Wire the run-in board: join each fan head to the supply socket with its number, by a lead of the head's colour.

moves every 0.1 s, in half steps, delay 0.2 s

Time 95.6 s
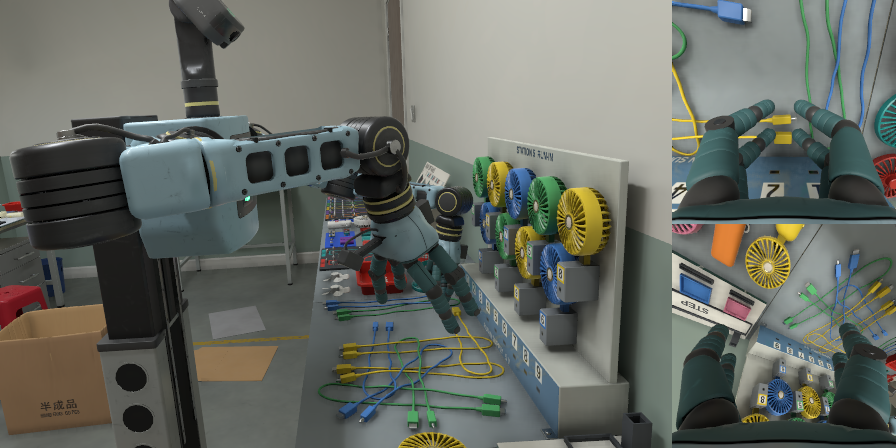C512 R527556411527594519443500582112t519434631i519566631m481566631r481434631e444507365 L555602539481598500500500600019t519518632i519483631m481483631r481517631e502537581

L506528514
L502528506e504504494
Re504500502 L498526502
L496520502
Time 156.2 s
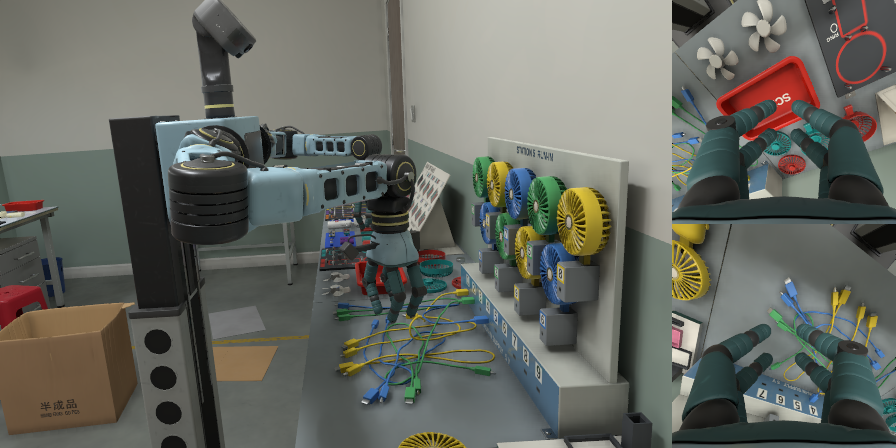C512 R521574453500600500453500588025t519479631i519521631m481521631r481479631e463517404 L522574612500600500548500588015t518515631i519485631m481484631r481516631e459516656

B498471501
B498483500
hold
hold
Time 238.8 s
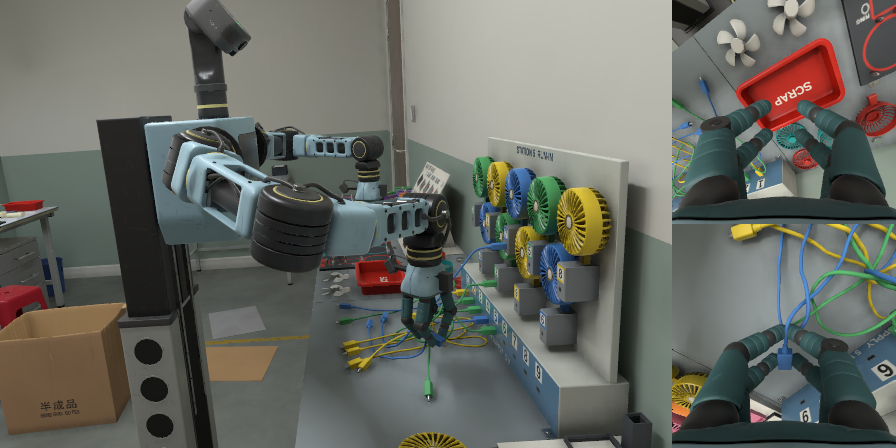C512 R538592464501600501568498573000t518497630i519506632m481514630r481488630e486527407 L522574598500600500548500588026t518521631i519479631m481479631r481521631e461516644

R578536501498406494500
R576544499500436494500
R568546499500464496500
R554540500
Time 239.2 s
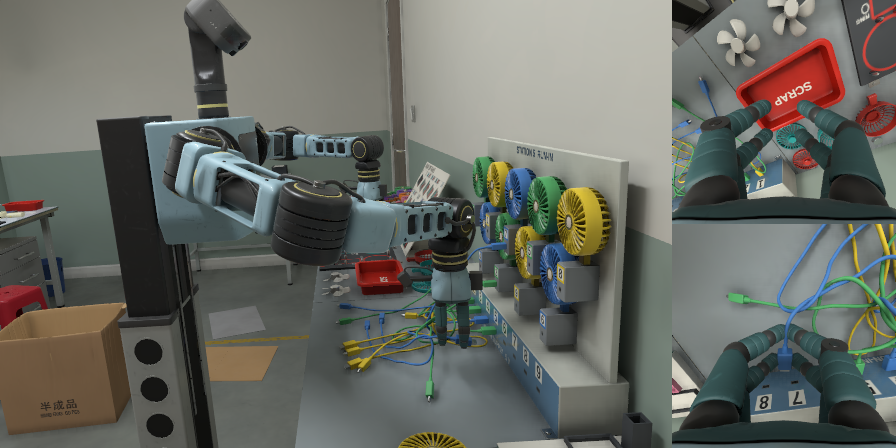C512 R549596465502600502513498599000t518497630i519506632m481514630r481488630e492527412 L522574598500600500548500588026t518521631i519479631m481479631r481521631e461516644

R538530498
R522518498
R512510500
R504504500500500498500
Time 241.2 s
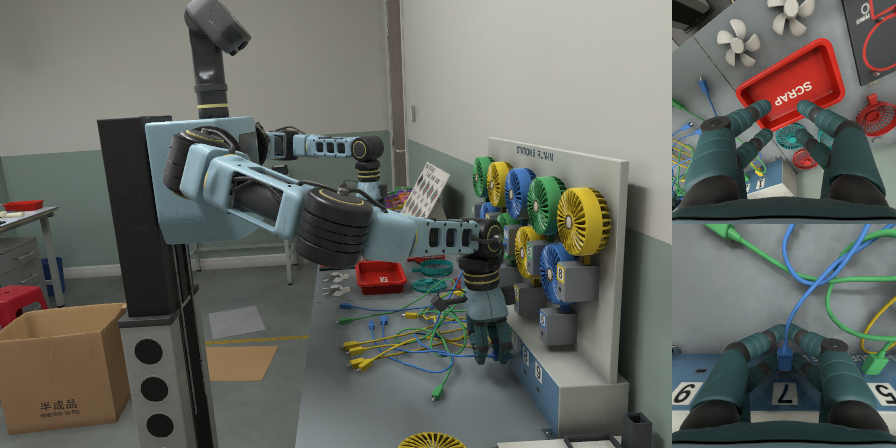C512 R565605465510600500499501600000t518497630i519506632m481514630r481488630e499531421 L522574598500600500548500588026t518521631i519479631m481479631r481521631e460516644

R508498498
R508500498
R506502498
R506506498
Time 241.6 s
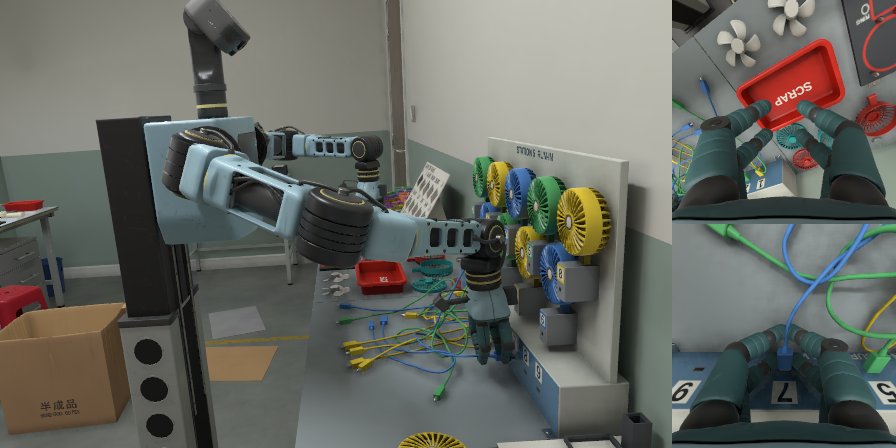C512 R566605465510599499499501600000t518497630i519506632m481514630r481488630e499532422 L522574598500600500548500588026t518521631i519479631m481479631r481521631e461516644

hold
hold
R506500498
hold
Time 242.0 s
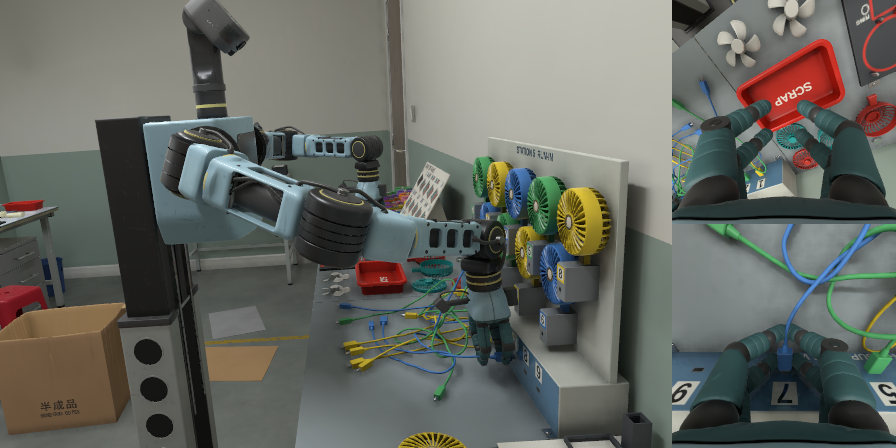C512 R566605465510599499499501600000t518497630i519506632m481514630r481488630e499532423 L521574598500600500548500588026t518521631i519479631m481479631r481521631e461516644

R504498498
hold
hold
hold
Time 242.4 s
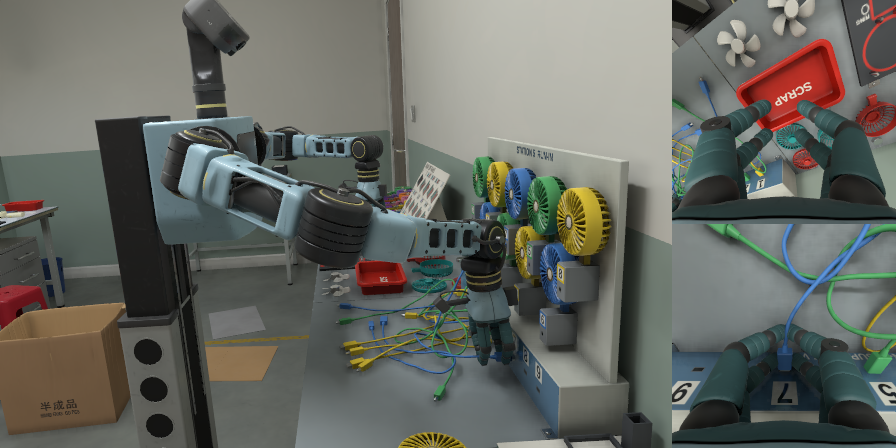C512 R566605465510599499499501600000t518497630i519506632m481514630r481488630e499532423 L522574598500600500548500588026t518521631i519479631m481479631r481521631e461516644

R502500498i500454456m500456465r500543464
R498500498t500521485i500463471m500465477r500535476
Rt500501496i500489491m500486493r500513493
Rt500486500i500511499m500503500r500495500
Rt500484501i500515500m500506501r500492501
Rt500486502i500517501m500506502r500492501
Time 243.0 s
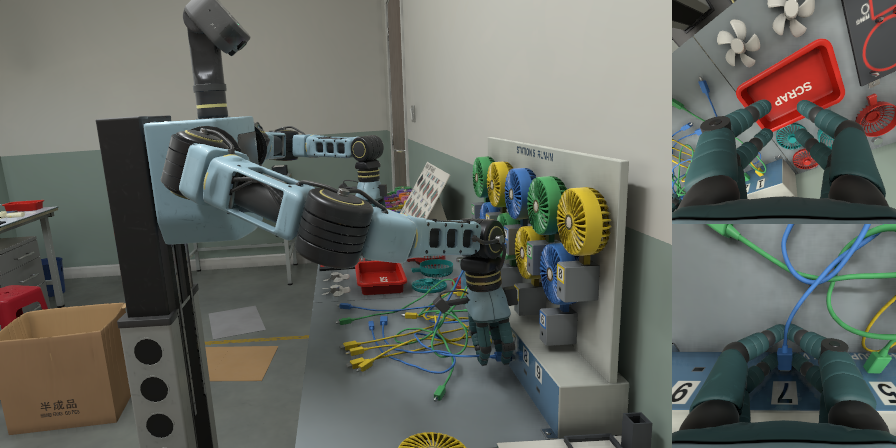C512 R566605465511599500499501600000t518496630i519506631m481514630r481487630e499532422 L522574598500600500548500588026t518521631i519479631m481479631r481521631e461516644

Rt500494501i500510501m500505501
Ri500503500m500502500r500498500
R494496500500500502500i500499500r500501500
R494496500500502504500m500499500
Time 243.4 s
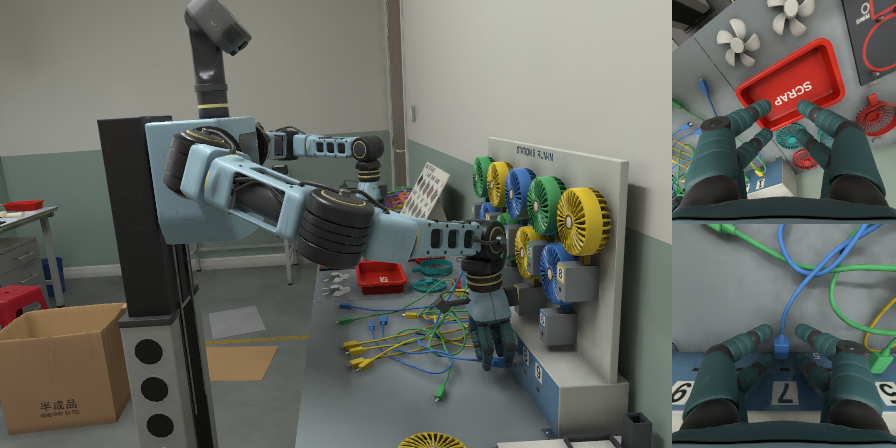C512 R566605465510599500499501600024t518480631i519521631m481520631r481480631e499532422 L522574598500600500548500588026t518521631i519479631m481479631r481521631e460516644

R494496500500502506500
R494498500500502508500
R494498500
hold
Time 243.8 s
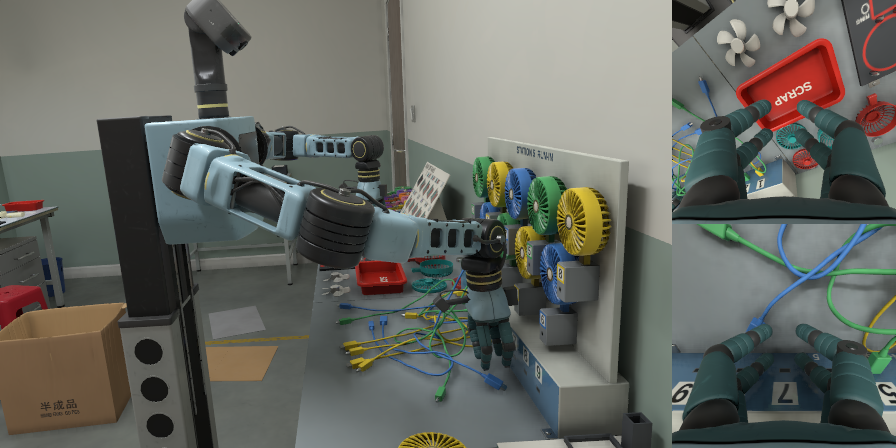C512 R565605465509600499500501600023t518480631i519520631m481520631r481480631e499532422 L522574598500600500548500588026t518521631i519479631m481479631r481521631e460516644

hold
Rt500504500i500496500m500495500r500505500
hold
Rt500504500i500496500m500495500
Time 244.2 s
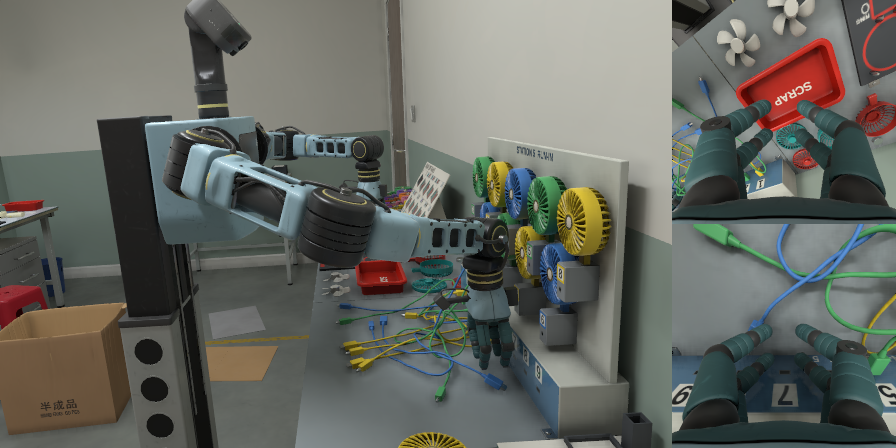C512 R565605465506600499500501600023t518480631i519520631m481520631r481481631e500532423 L522574598500600500548500588026t518521631i519479631m481479631r481521631e460516644

Rt500504500i500496500m500495500r500505500
Rt500504500i500496500m500495500r500505500
Rt500504500i500496500m500495500
Rt500504500i500496500m500495500r500505500
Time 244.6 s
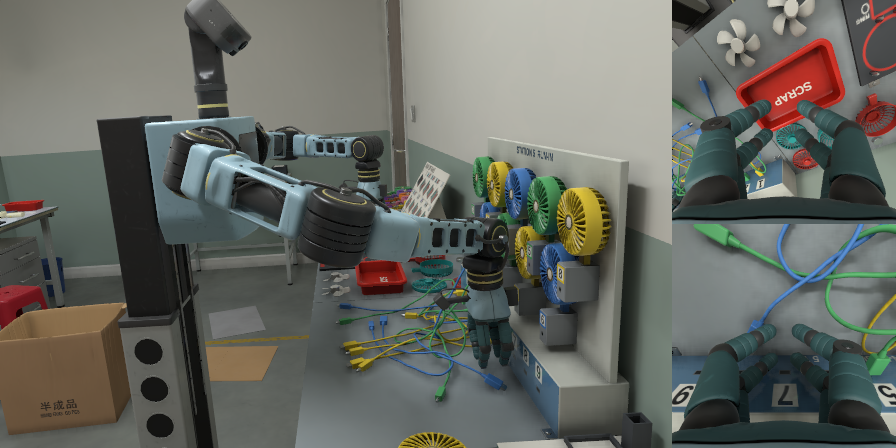C512 R565605465506600499500501600014t518485631i519515631m481514631r481486631e500532423 L522574598500600500548500588026t518521631i519479631m481479631r481521631e460516644

Rt500504500i500496500m500495500r500505500
Rt500504500i500496500m500495500r500505500
Rt500504500i500496500m500495500r500505500
Rt500504500i500496500
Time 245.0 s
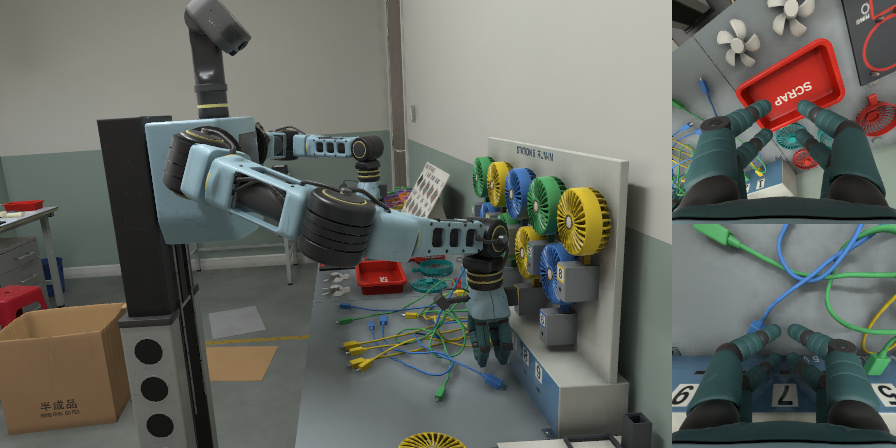C512 R565605465506600499500501600005t518490631i519511631m481509631r481491631e500532423 L522574598500600500548500588026t518521631i519479631m481479631r481521631e460516644

Rt500504500i500496500
Rt500503499i500495498m500492497r500507497
Rt500514492i500478488m500476486r500524486
Rt500510495i500485492m500483491r500518491
Rt500502499i500495498m500494497r500507497
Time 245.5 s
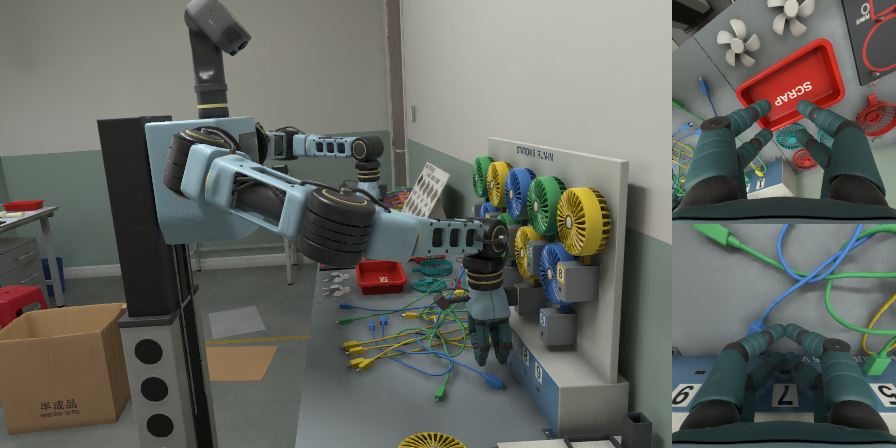C512 R565605465506600499500501600000t518495631i519507631m481506632r481494632e500532423 L522574598500600500548500588026t518521631i519479631m481479631r481521631e460516644

Ri500496498r500506497
Rt500501499i500497498m500495497
Rr500506497
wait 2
R492496496m500495498r500505498
R484492492502502500500t500498500i500500499m500500499r500500499
R476488486502508500500t500491501i500508501m500508500r500491500
R470486480502522502500t500486501i500513501m500514500r500486500
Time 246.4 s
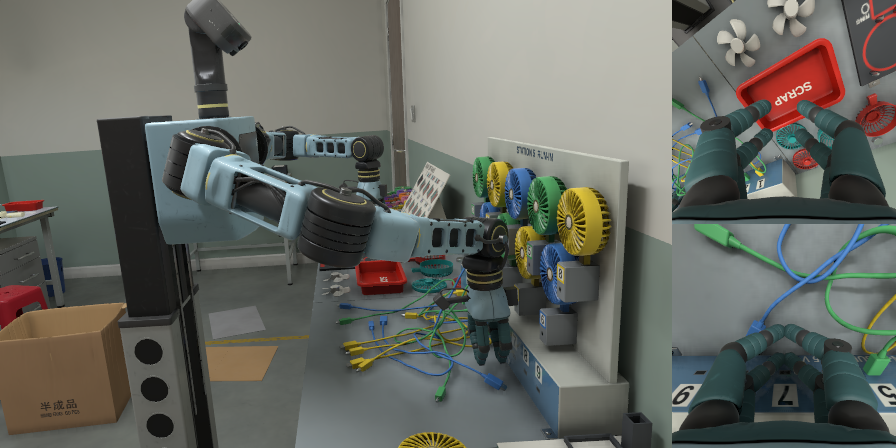C512 R564605465506600499500501600000t518494630i519507630m481506631r481494631e500532423 L522574598500600500548500588026t518521631i519479631m481479631r481521631e460516644

R472490474502550506500r500487500e488490478
R476496470502576508500
R482500472502582510500i500503500
R488500476502574508500m500501500r500499500
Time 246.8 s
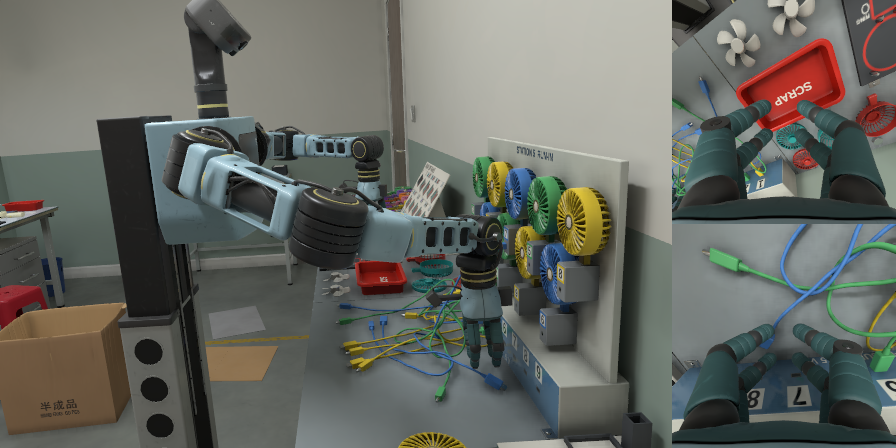C512 R560603462505600500515500599021t518481631i519518631m481518631r481482631e497531419 L522574598500600500548500588026t518521631i519479631m481479631r481521631e460516644

R492500484502550506500
Rt500501500
Ri500499500m500499500r500501500
hold
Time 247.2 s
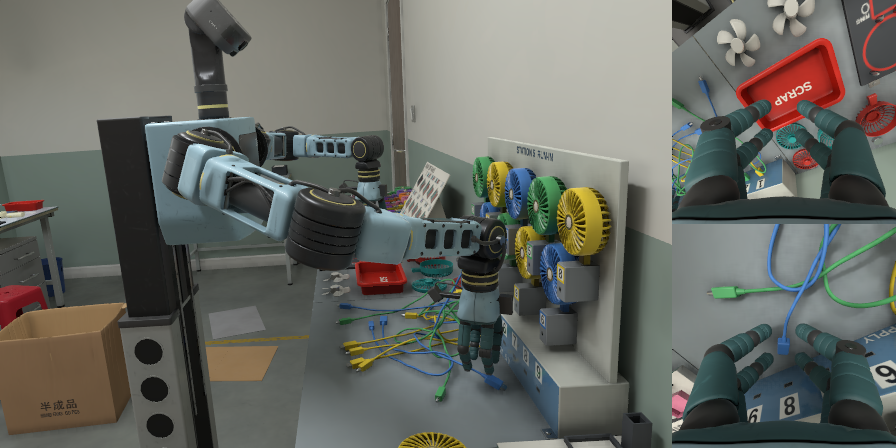C512 R559603458500600500550500587024t518480631i519520631m481520631r481480631e496531417 L522574598500600500548500588026t518521631i519479631m481479631r481521631e460516644

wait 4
R498498500
hold
hold
R500500500512500522500
R502504500524500540500
R502512500524500540500
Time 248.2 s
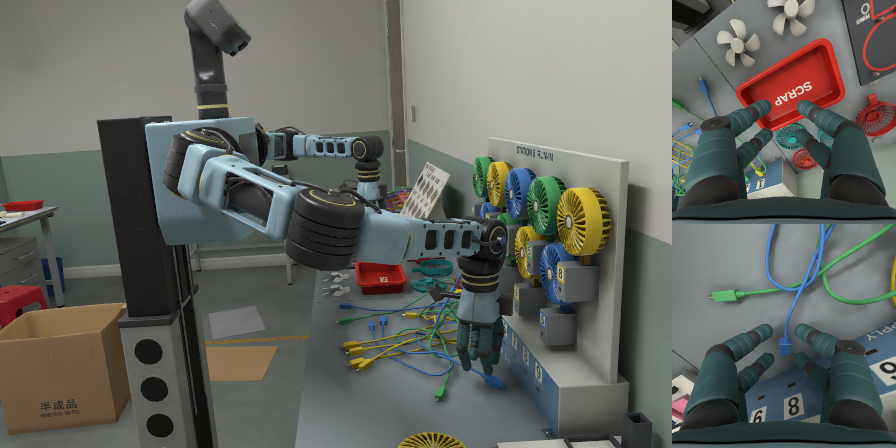C512 R559603458500600500552500585022t518481631i519519631m481519631r481481631e496531417 L522574598500600500548500588026t518521631i519479631m481479631r481521631e460516644

R502520502
R498530502508500510500
R498534500t500506500i500495500m500494500r500505500
R496530500
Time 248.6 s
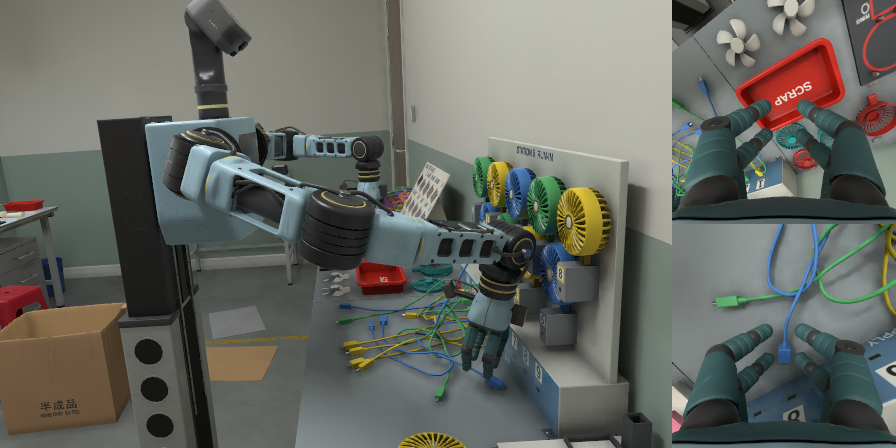C512 R559605458482598510552501585022t518481631i519519631m481519631r481481631e500533424 L522574598500600500548500588026t518521631i519479631m481479631r481521631e460516644

R498522498t500506500i500495500m500494500r500505500
Rt500506500i500495500m500494500r500505500
Rt500506500i500495500m500499500r500500499
Rt500506500i500495500m500500499r500500499
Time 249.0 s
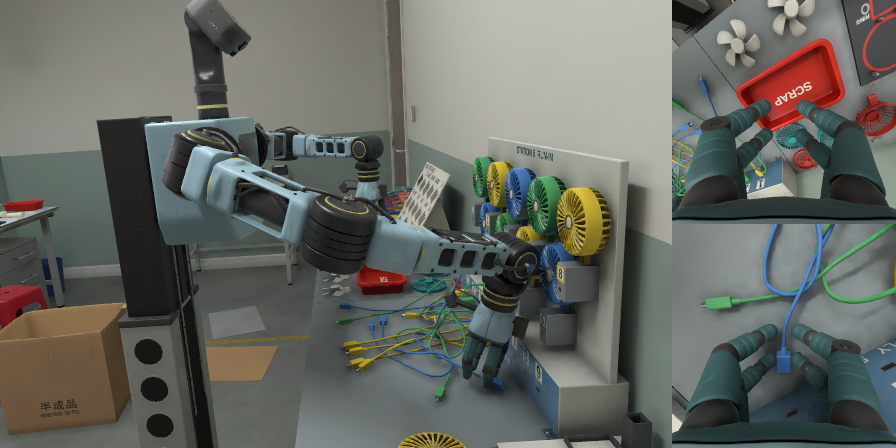C512 R559610459481597512552500585012t518486631i519515631m481515632r481484631e500535426 L522574598500600500548500588026t518521631i519479631m481479631r481521631e460516644

Rt500506500i500495500
Ri500495500r500501500
R498500500t500505500i500495500r500500501
Rt500506499i500494499
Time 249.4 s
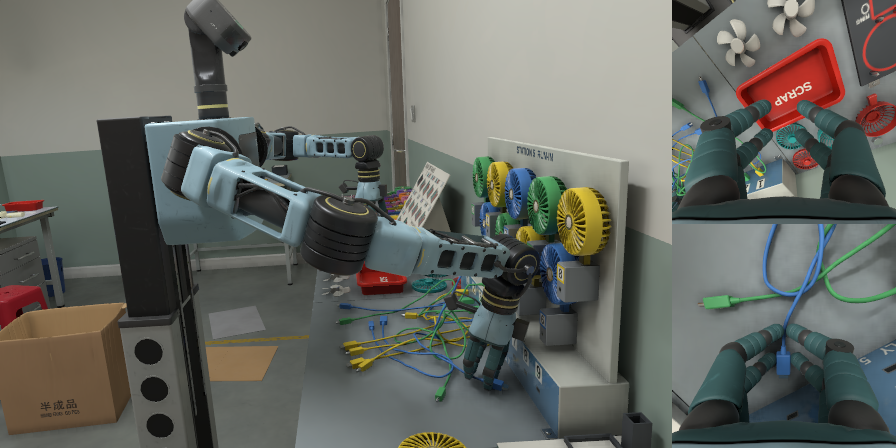C512 R559610458481597512552500585000t518493632i519509631m481515631r481484631e500535426 L522574598500600500548500588026t518521631i519479631m481479631r481521631e460516644

Ri500493499
Ri500492499
Rt500509496i500487494m500490497r500511496
Rt500523486i500468478m500470484r500531483
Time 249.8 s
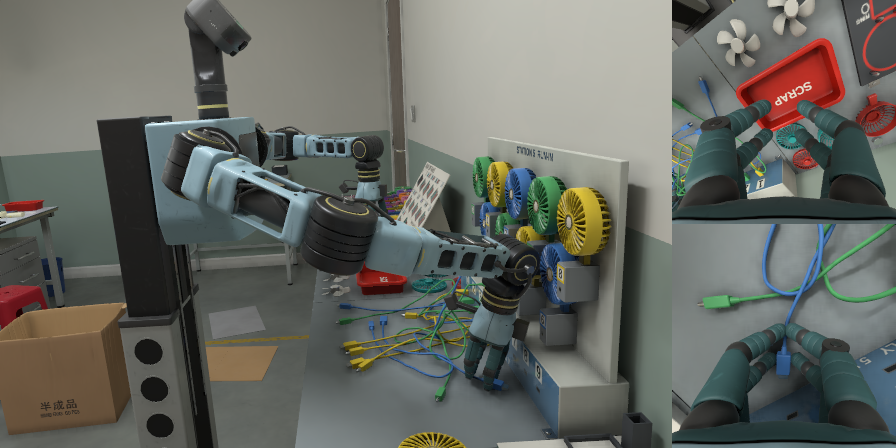C512 R559610459481597511552500585000t518496633i519509633m481515631r481483632e500535426 L522574598500600500548500588026t518521631i519479631m481479631r481521631e460516644

Rt500533475i500455460m500457468r500544467
Rt500533474i500455458m500457466r500544466
Rt500529479i500459465m500461472r500539472
Rt500526482i500462470m500464476r500536476
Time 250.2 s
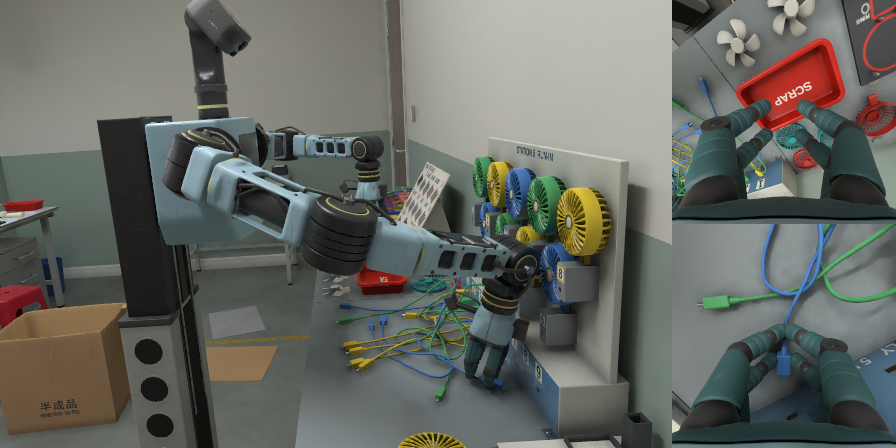C512 R559610459481597511552500585000t518497632i519507632m481513631r481486631e500535426 L522574598500600500548500588026t518521631i519479631m481479631r481521631e460516644

R498500498t500513491i500476483m500476487r500524487
R498502498t500493498i500499495m500495497r500505497
R498500500t500484500i500511499m500506500r500495500
Rt500484501i500512500m500506501r500494501
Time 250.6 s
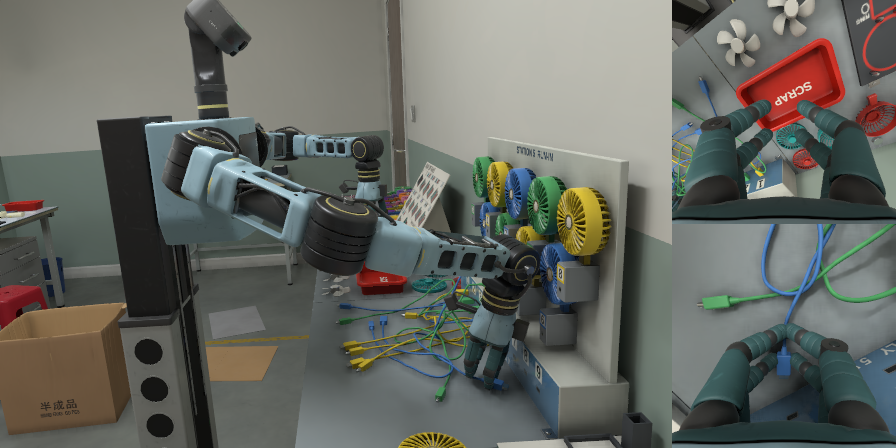C512 R559610459481597512552500585000t518497631i519507632m481513631r481486631e500535426 L522574598500600500548500588026t518521631i519479631m481479631r481521631e460516644

Rm500506501
R498500500498500498500t500496501m500505501r500495501
R496500500494500490500t500499500
R494502500490500482500m500504500
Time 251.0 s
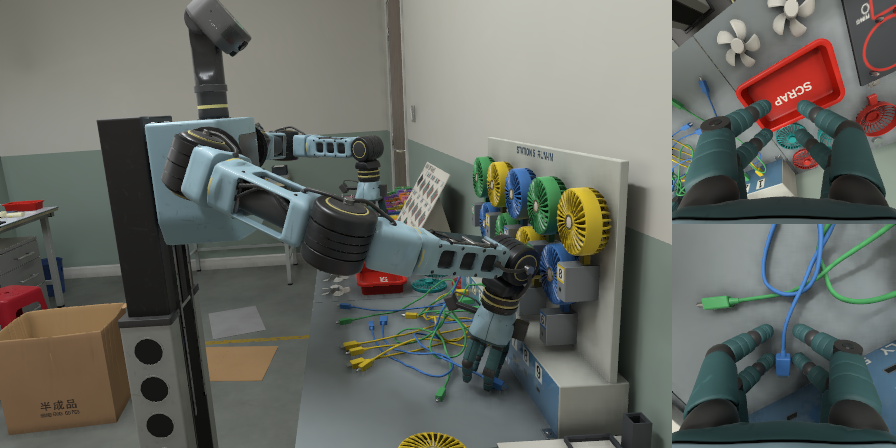C512 R559610459481597511552500585020t518481631i519517631m481518631r481482631e500535426 L522574598500600500548500588026t518521631i519479631m481479631r481521631e460516644

R492506500486500476500
R494506502488500476500t500505500i500495500m500496500r500504500
R494506502m500496500r500505500
R496506500496500492500t500505500m500495500r500505500
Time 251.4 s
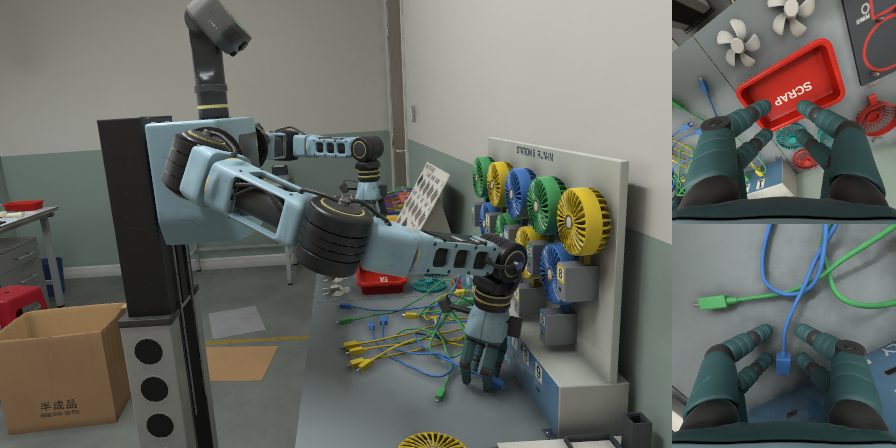C512 R559611459490599506552500585022t518481631i519519631m481522631r481479631e498535423 L522574598500600500548500588026t518521631i519479631m481479631r481521631e460516644

R498504500t500505500i500495500m500495500r500505500
Rt500505500i500495500m500495500r500505500
Rt500505500i500495500m500495500r500505500
Rt500505500i500495500m500499500r500501500
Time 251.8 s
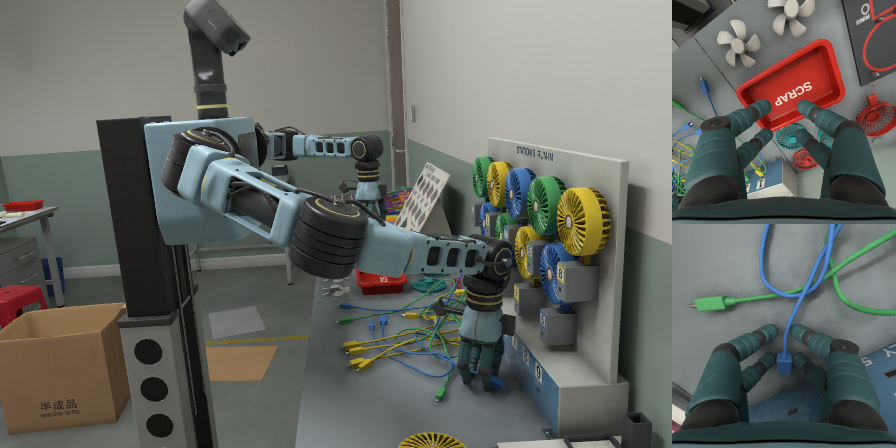C512 R558611459495600503553500585009t518487631i519513631m481516631r481483631e497535421 L522574598500600500548500588026t518521631i519479631m481479631r481521631e461516644

Rt500505500i500495500m500501500
Rt500505500i500495500
Rt500505497i500492496m500490496r500511496
Rt500516490i500476485m500473486r500528486
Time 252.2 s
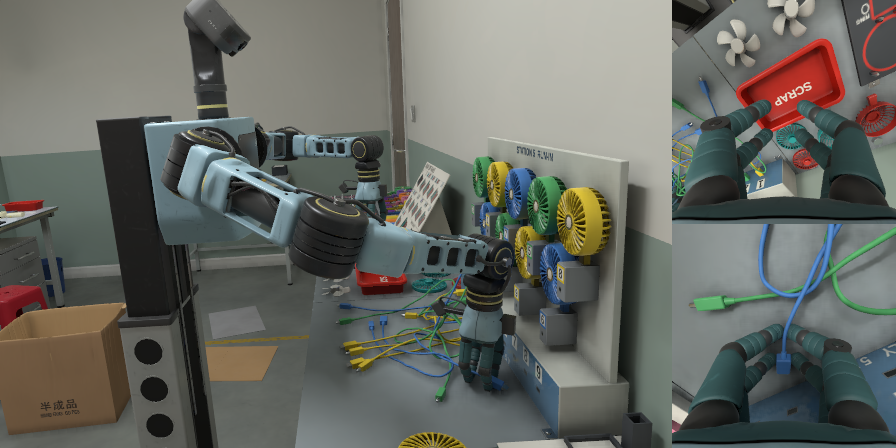C512 R558611459495600503553500585000t518493631i519508631m481515631r481484631e497535421 L522574598500600500548500588026t518521631i519479631m481479631r481521631e461516644

Rt500514491i500477486m500474487r500526487
Rt500512494i500481489m500478490r500522490
Rt500523485i500466474m500462475r500538475
Rt500530477i500458460m500454461r500546461
Rt500528479i500460463m500456464r500545464
Rt500515490i500474481m500469481r500532481
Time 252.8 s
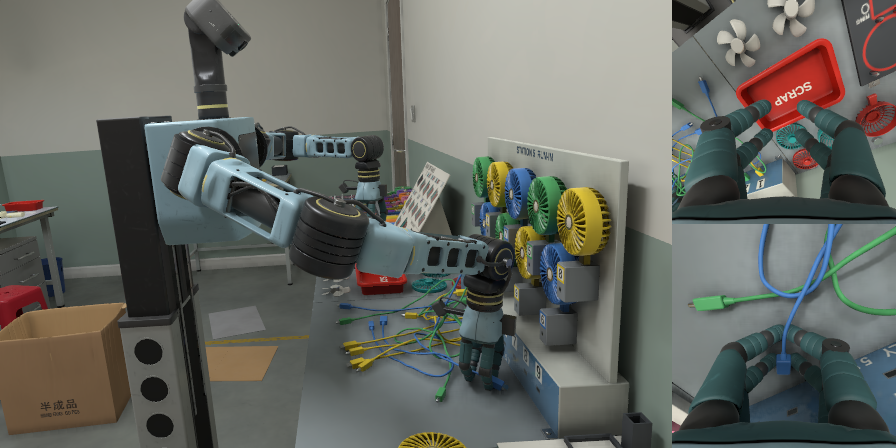C512 R558611459495600503552500585000t518496629i519505630m481512630r481486631e497535421 L522574598500600500548500588026t518521631i519479631m481479631r481521631e461516644

Rt500495499i500499496m500493496r500509496
Rt500485502i500513501m500506501r500495501
Ri500514502m500507501r500494501
Rm500507501r500494501
Rr500494501
Rm500505501
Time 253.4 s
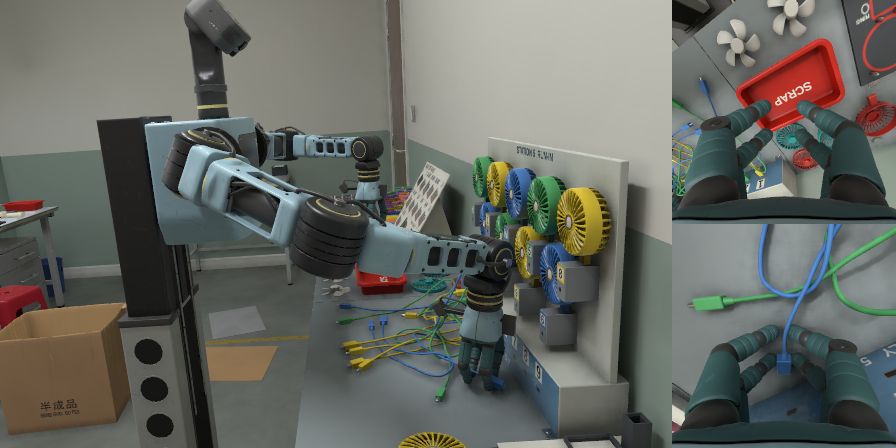C512 R558611459495600503552500585012t518485630i519513630m481516631r481484631e497535421 L522574598500600500548500588026t518521631i519479631m481479631r481521631e460516644

Rr500495501
Rm500504501
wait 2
R498500498
R502500496504500506500
R504500496506500510500m500502501
R504500496508500514500
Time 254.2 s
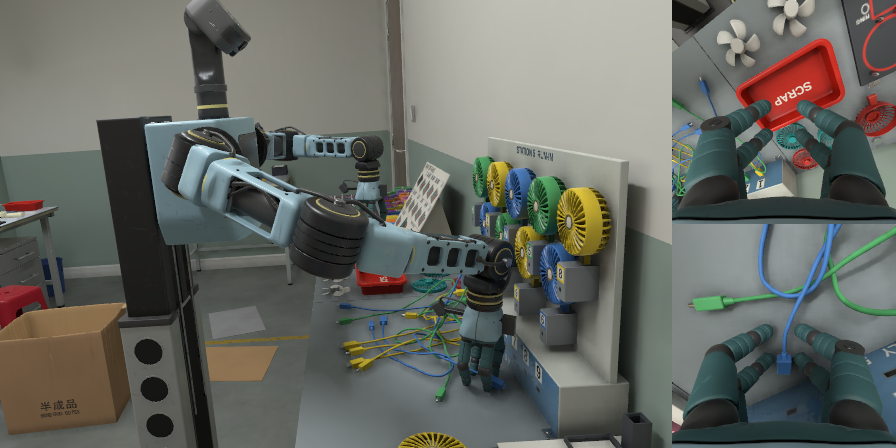C512 R558611459495600503552500585021t518481631i519519631m481520631r481480631e497535421 L522574598500600500548500588026t518521631i519479631m481479631r481521631e461516644

R502502498508500514500t500505500i500495500m500496500r500504500
R500504498m500495500r500505500
R498506498504500506500i500495500m500495500
Rt500505500i500495500m500495500r500505500
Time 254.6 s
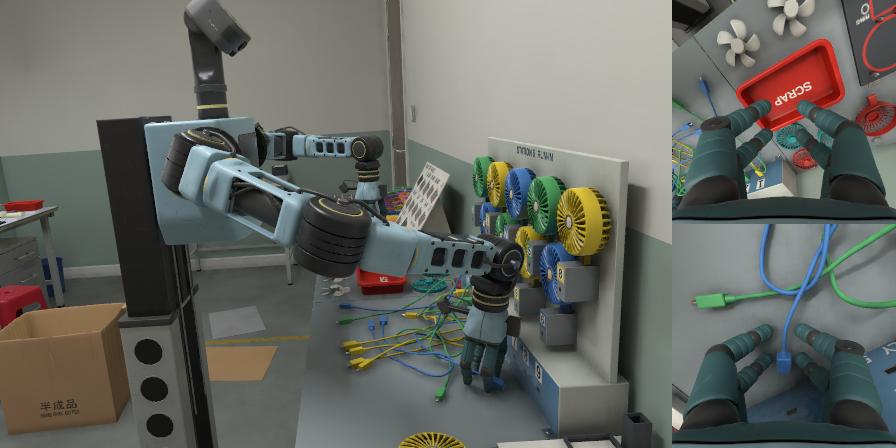C512 R559611458490599506552500585020t518482631i519518631m481520631r481479631e498535423 L522574598500600500548500588026t518521631i519479631m481479631r481521631e461516644

Rt500505500i500495500m500495500r500505500
Rt500505500i500495500m500495500r500505500
Rt500505500i500495500m500495500r500505500
Rt500505500i500495500m500499500r500501500
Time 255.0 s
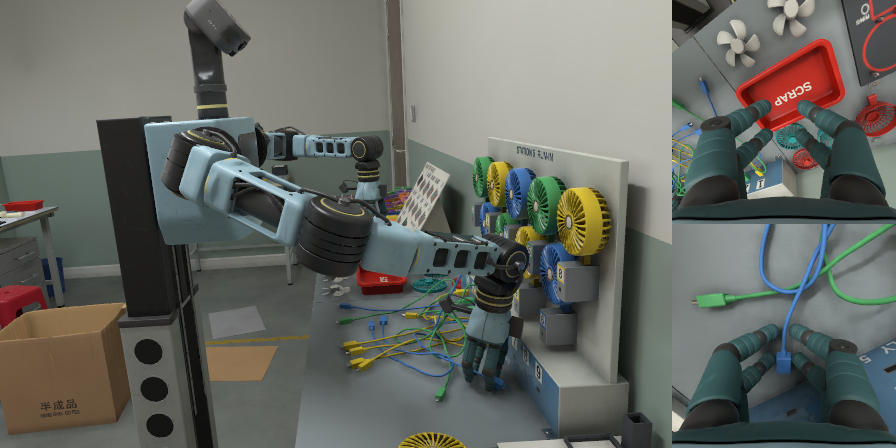C512 R559611458488599507552500585007t518489631i519512631m481516631r481484631e499535424 L522574598500600500548500588026t518521631i519479631m481479631r481521631e461516644

Rt500503500m500498499r500502499
Rt500507497i500489495m500486495r500514495
Rt500518489i500471481m500468483r500532483
Rt500529479i500459464m500455467r500545467
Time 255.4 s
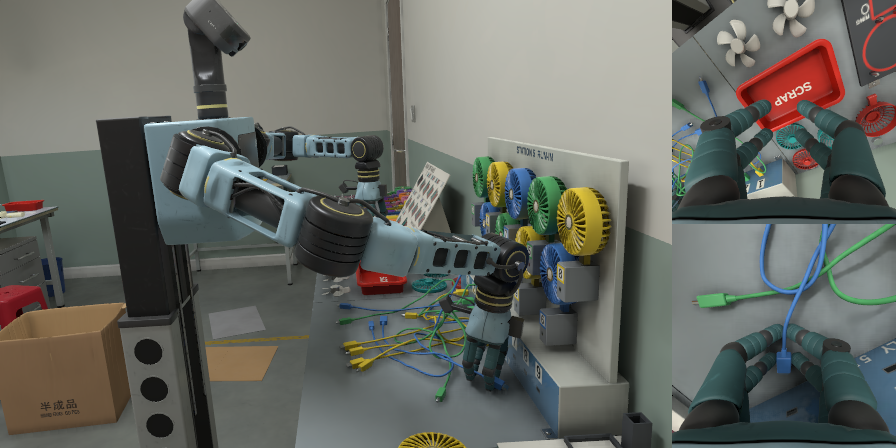C512 R559611458488599507552500585000t518493631i519508632m481515631r481484631e499535424 L522574598500600500548500588026t518521631i519479631m481479631r481521631e461516644

Rt500530476i500457458m500453460r500547460
Rt500529477i500457459r500546461
Rm500454461
Rt501528479
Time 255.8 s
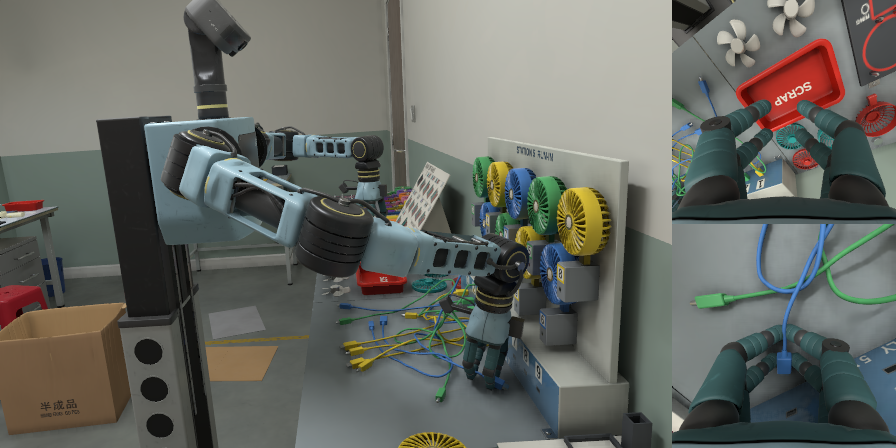C512 R559611459488599507552500585000t518496629i519505630m481513631r481487631e499535424 L522574598500600500548500588026t518521631i519479631m481479631r481521631e461516644

R496502498
R494498500500500500500
R490486504496490496500t500528479
R484472510494476488500e492480478
R480460518490454478500t500526481i500460464m500456465r500543465e488472468
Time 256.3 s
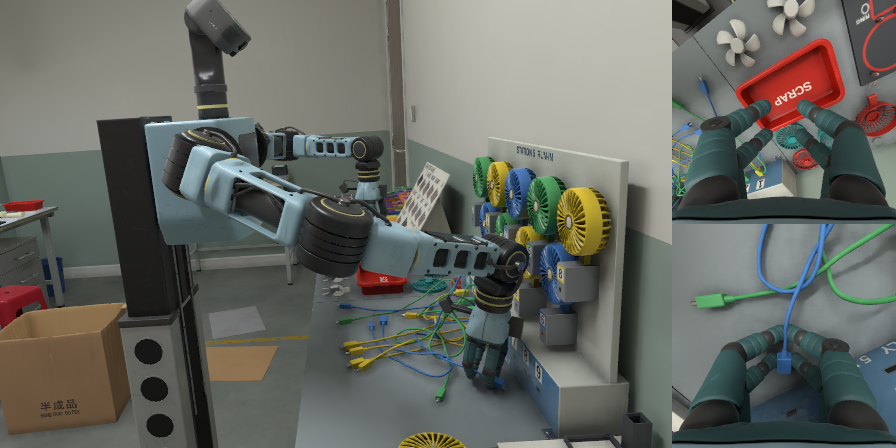C512 R559611459488599507552500585000t519496629i519505630m481513631r481487631e499535423 L522574598500600500548500588026t518521631i519479631m481479631r481521631e461516644

R474454526490432470500t500521486i500465473m500461474r500538474
R480462530490422468500t500516491i500472481m500468482r500531482
R490474530494426472500t500514493i500475484m500471485r500528485
R502490524496444482500t500518490i500470480m500467480r500532481
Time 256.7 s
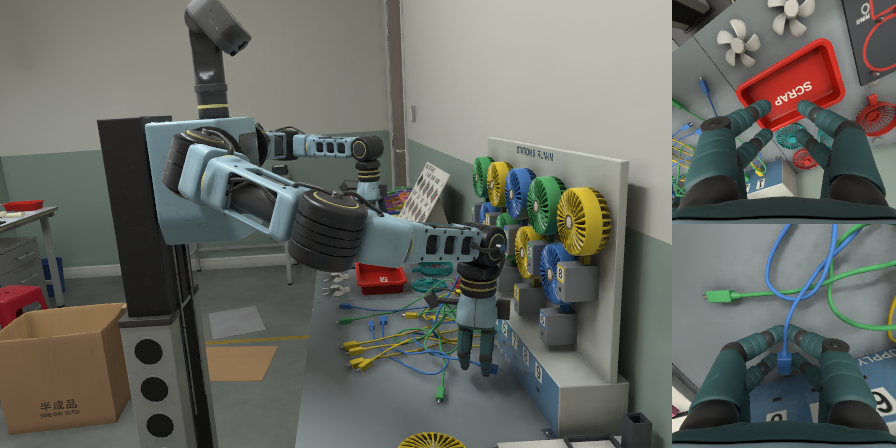C512 R556605461499600501530500596000t518496629i519505630m481513631r481487631e497532419 L522574598500600500548500588026t518521631i519479631m481479631r481521631e460516644

R510500514498464490500t500521487i500466475m500462475r500537476
R512504508t500520488i500468477m500464477r500535478
Rt500515492i500475484m500471485r500528485
R504502500t501513493i500477486m500474486r500526487
